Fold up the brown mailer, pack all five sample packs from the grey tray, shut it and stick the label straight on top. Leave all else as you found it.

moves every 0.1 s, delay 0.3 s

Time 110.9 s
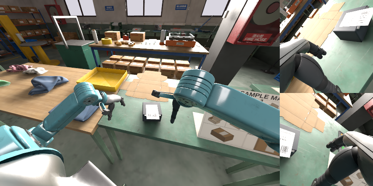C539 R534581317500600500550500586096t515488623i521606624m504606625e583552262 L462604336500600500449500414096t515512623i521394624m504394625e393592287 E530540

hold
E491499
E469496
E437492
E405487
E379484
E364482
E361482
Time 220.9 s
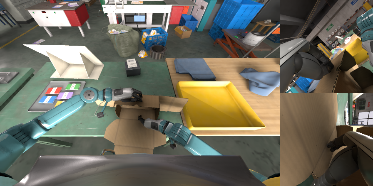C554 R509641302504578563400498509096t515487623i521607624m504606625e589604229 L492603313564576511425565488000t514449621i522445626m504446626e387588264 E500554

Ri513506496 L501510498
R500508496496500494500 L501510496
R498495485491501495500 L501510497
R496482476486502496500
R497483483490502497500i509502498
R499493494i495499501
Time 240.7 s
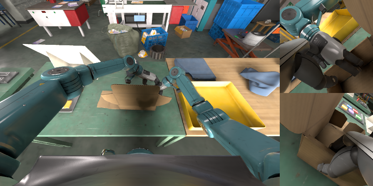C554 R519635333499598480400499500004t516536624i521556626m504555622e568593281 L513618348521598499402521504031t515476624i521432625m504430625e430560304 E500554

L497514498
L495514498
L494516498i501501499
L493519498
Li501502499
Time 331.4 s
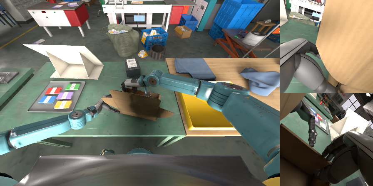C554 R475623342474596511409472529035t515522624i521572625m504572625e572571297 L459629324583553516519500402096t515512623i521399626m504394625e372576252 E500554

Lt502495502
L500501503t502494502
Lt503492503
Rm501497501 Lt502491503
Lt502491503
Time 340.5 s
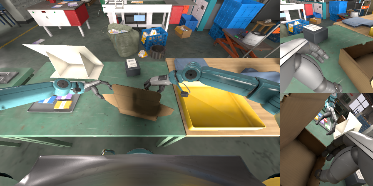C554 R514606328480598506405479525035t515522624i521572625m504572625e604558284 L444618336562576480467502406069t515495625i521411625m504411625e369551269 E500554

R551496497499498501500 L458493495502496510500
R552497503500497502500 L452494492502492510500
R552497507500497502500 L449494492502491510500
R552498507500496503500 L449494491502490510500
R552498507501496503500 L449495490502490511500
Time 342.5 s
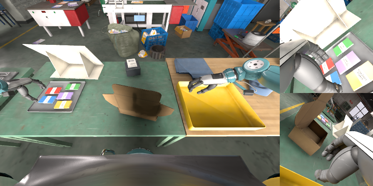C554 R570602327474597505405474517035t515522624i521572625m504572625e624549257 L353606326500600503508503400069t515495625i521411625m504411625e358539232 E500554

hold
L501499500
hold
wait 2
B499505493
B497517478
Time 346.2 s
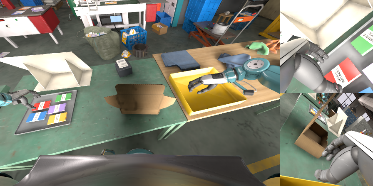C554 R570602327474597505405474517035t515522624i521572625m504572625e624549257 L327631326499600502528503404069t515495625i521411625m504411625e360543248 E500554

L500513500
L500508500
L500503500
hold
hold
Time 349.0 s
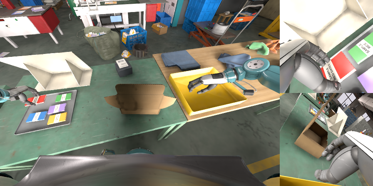C554 R570602327474596505405474518035t515522624i521572625m504572625e624549257 L335620327499600503527503404051t515490624i521424625m504424625e359540242 E500554

L544499504499519500500
L544499504500519499500t501472495
L544499503500519499500
L544498503500519500500
L544498503499520500500t501474496i500516497m501509498
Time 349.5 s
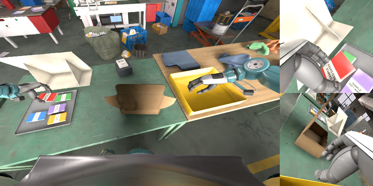C554 R570602327474597504405474518035t515522624i521572625m504572625e624549257 L357615329499600502496502400050t515489624i521425625m504424626e358540237 E500554

L544498504499520500500
L544498504500519500500i500515497
L544498504500519499500t501475496m500508498e502498518
L543499503499519499500e503495521
L543498504500519500500
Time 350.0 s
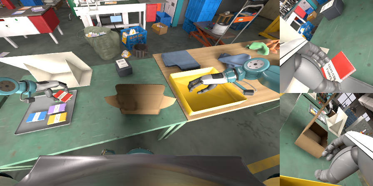C554 R570602327474597504405474517035t515522624i521572625m504572625e624549257 L381614330499600502460501408050t515489624i521425625m504424626e359539242 E500554

L543498503500519500500
L544498503499519500500t501476496i499514497
L544498504499519500500
L544498504500519500500
L544498504500518500500
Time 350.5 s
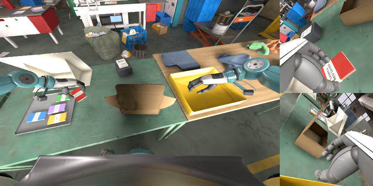C554 R570602327474597504405474517035t515522624i521572625m504572625e624549257 L404614332500600501430501428050t515489624i521424625m504424626e361538253 E500554

L543499503500519500500e516499532
L543498503500519499500
L543498504500519499500
L543498504499519500500
L544498503499519500500
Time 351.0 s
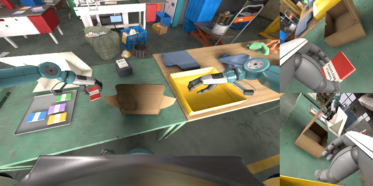C554 R570602327474597504405474517035t515522624i521572625m504572625e624549257 L428613334500600501409500458050t515489624i521424625m504424626e368538269 E500554

L544498503500519500500e528502531
L544499502500517500500e530501529
L546501501500513500500e532502527
L549505499500509500500e532504524
L551508496e532504522
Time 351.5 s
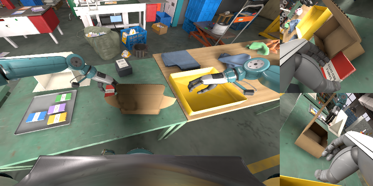C554 R570602327474597504405474517035t515522624i521572625m504572625e624549257 L452612335500600500400500492050t515489624i521424625m504424626e380540286 E500554

L553509495e534503520
L553509494e537502519
L543508494e531502514
L522505497
hold
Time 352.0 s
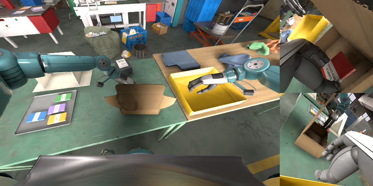C554 R570602327474597504405474517035t515522624i521572625m504572625e624549257 L480615334500600499400500503050t515489624i521424625m504424626e399541299 E500554

hold
hold
L503519499
L505538498
L505545498e513527500
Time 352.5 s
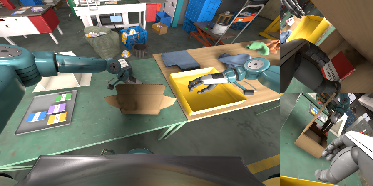C554 R570602327474597505405474517035t515522624i521572625m504572625e624549257 L488617333500600500400500503050t515489624i521424625m504424626e407542303 E500554

L504541499501499500500e512524499
L502532499e509520498
L500521499e505514498
L500509500
L500503500
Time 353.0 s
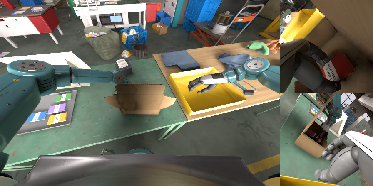C554 R570602327474597505405474518035t515522624i521572625m504572625e624549257 L490636332500600500400500502050t515489624i521424625m504424626e412553303 E500554

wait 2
Lt500487499i500507499m500504499
Lt500499500i500500501m500500501
Lt500501500i500499500m500499500
Lt500501500i500499500m500499500
Lt500502500i500498500m500498500
Lt500502500i500497500m500497500
Lt500507500i500490500m500488500
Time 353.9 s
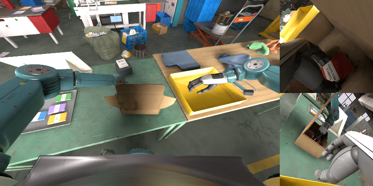C554 R570602327474597505405474517035t515522624i521572625m504572625e624549257 L490640332500600500400500502054t515491624i521423626m504422626e413557302 E500554

Lt500508500i500488500m500483499
Lt500504500m500484499
hold
Lm500501500
Lt500499500m500504500
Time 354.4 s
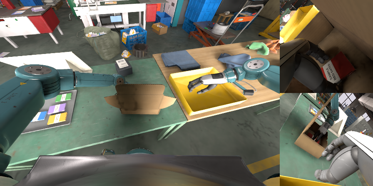C554 R570602327474597504405474517035t515522624i521572625m504572625e624549257 L490640332500600500400500502074t515499625i521411626m504409625e413557302 E500554

L500491500m500505500
L499475501
L497461502
L495453503e488468502
L485456503e482471498
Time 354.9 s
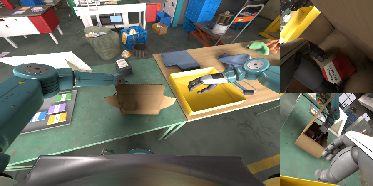C554 R570602327474597504405474517035t515522624i521572625m504572625e624549257 L490637332500600500400500502074t515498624i521409626m504408625e413556302 E500554

L472467504e474481492
L460479505e469491487
L453486506e467496483
L450490505e467497481
L450492503499498500500e468497479
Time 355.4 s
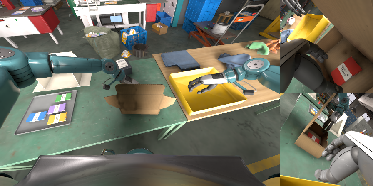C554 R570602327474596504405474518035t515522624i521572625m504572625e624549257 L481616334500600501400500502074t515498624i521409626m504409625e403542301 E500554

L452494500499493500500e468497476
L455498495500487500500e467495472
L457501491500483500500e468494469
L458502489500482500500e471495468
L458502490500482500500
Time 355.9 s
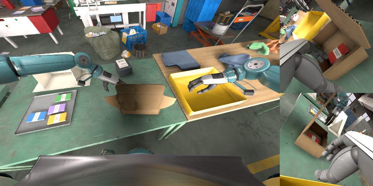C554 R570602327474596505405474517035t515522624i521572625m504572625e624549257 L455611335501600500400501495074t515498624i521409626m504409625e385540290 E500554

L458502490500482500500
L458501490500482500500
L459501489500482500500
L459502489500481500500
L458502490500481500500
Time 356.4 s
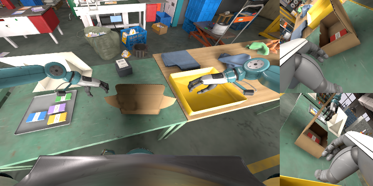C554 R570602327474596504405474517035t515522624i521572625m504572625e624549257 L432612330501600501408501462074t515498624i521409626m504409625e369538272 E500554

L458502490500482500500
L459501490500482500500
L458501490500482500500
L458502490500482500500
L458502489500482501500
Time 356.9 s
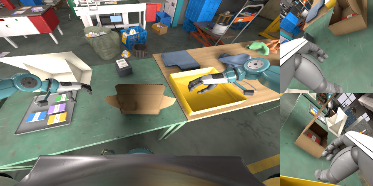C554 R570602327474596505405474517035t515522624i521572625m504572625e624549257 L409613324501600502427502432074t515498624i521409626m504409625e360539251 E500554

L458501490500482501500
L458501490500481500500
Re500499500 L458502490500481500500e501505475
L458502490500482500500
L459501490500482500500
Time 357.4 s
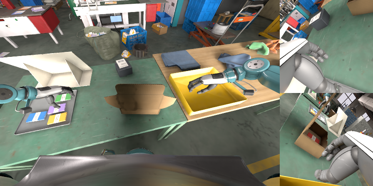C554 R570602327474596505405474517035t515522624i521572625m504572625e624549257 L386614319500600502454502411074t515498624i521409626m504409625e358540234 E500554

L459502489500482500500
L458501490500482500500
L458501490500482500500
L458502490500481500500
L459505490500483501500e502502493
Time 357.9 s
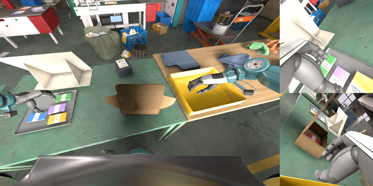C554 R570602327474596505405474518035t515522624i521572625m504572625e624549257 L363615313501600502487502401074t515498624i521409626m504409625e359541222 E500554

L460511491500487501500e501504500
L462520493500491500500e500503507
L466529494e497501519
L472528496e498499520
L484516498e499500513
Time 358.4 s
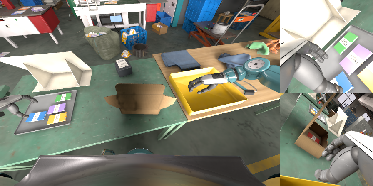C554 R570602327474597505405474517035t515522624i521572625m504572625e624549257 L341618308500600502517502401074t515498624i521409626m504409625e359542218 E500554

Le499499505
hold
hold
hold
L501514500
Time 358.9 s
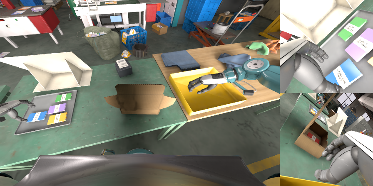C554 R570602327474596504405474517035t515522624i521572625m504572625e624549257 L331627307500600502518502402074t515498624i521409626m504409625e358542226 E500554

L501526500
L500524500
L500517500
L501514500
L499512500501499500500
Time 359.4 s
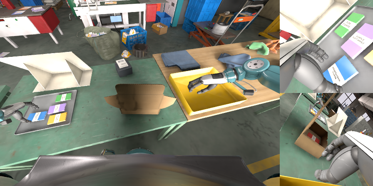C554 R570602327474597504405474517035t515522624i521572625m504572625e624549257 L332634307500600502518502402074t515498624i521409626m504409625e358542230 E500554

L499508499
L499503500500500501500
hold
L500501499500500500500
hold
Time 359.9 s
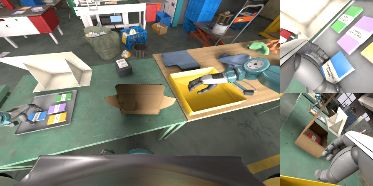C554 R570602327474596505405474517035t515522624i521572625m504572625e624549257 L331640307500600503519503402075t516499624i521409626m504409625e358542237 E500554

Lt498498500
Lt498496500m500503500
Lt499490500i500506499m500509500
Lt499486500i500510499m500512500
Li500510499m500512500
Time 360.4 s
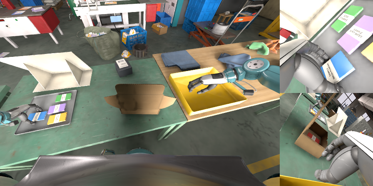C554 R570602327474596505405474517035t515522624i521572625m504572625e624549257 L331640307500600502519502402075t516499624i521409626m504409625e358542238 E500554

Lt498486500m500505500
Lt499487500i500505500m500504500
Lt499491500i500504500
Lt501475498i500514499m500508499
Lt502460492i500523495m500513497
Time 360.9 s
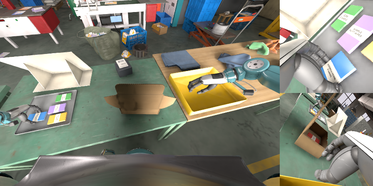C554 R570602327474596505405474517035t515522624i521572625m504572625e624549257 L331640307500600501519501402058t516494624i521420625m504422625e358542238 E500554

L502500500t503455489i500524494m501513496
L503495500t503454488i499524493m501513496
L503489500t502458490i499522494
L502483500t502463492i499520495m500512497
L501482499t502469495i500516497m500510498
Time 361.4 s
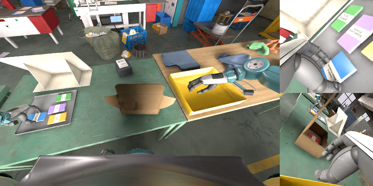C554 R570602327474596505405474517035t515522624i521572625m504572625e624549257 L331640307500600501519501402050t516491624i521426625m504426625e358542238 E500554

L503480500t501476497i500512498m500508499
L510473502t501483499i500509499m500506499
L516465503t500487499i500507499m500505499
L521465504500503500500t500488499i500506499
L527470505500507500500t501485498i499508498m500506498
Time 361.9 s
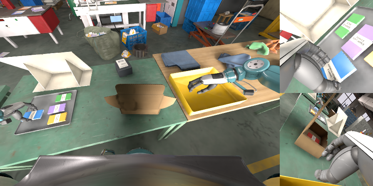C554 R570602327474597505405474517035t515522624i521572625m504572625e624549257 L333630307500600502519503402051t516490624i521425625m504424626e358541229 E500554

L534482508500511500500t501478497i499513497m500509497
L540493510499515500500t502472496i499516497m500510497
L543498510499518500500t502469495i500517496m500511497
L543498510500519499500
L543499510500519499500t502470495
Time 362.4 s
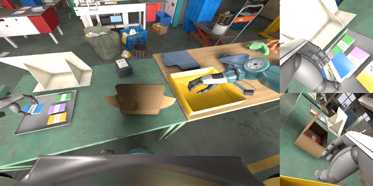C554 R570602327474597505405474517035t515522624i521572625m504572625e624549257 L347616310499600503507503400051t516490624i521425625m504425625e359536221 E500554

L543499511500518500500t502471495
L543498511500518500500
L543498510500519500500t501472496i499515497m501510498
L543499510499519500500
L543498511499518500500
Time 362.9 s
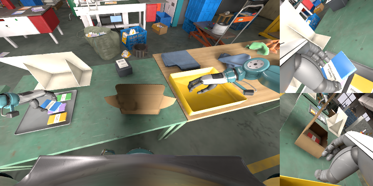C554 R570602327474597504405474517035t515522624i521572625m504572625e624549257 L371615315500600502472502404050t516490624i521425625m504425625e358537226 E500554

L543498510500518499500t501474496i500515497m500509497
L543498510500518499500t501475496i500514497
L543498510500518500500t501476497
L543498510500518500500m500509498
L542498510500518500500
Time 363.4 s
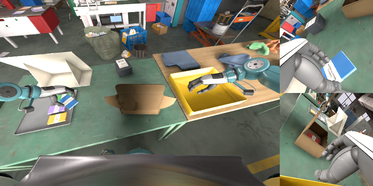C554 R570602327474597504405474517035t515522624i521572625m504572625e624549257 L394614321500600502441501419050t516490624i521425625m504425626e358539237 E500554

L542498511499518500500t501474496i500515497e509503535
L542499511499518500500e512503538
L543498511500518500500e514503537
L543498510500518500500
L543497510500518500500
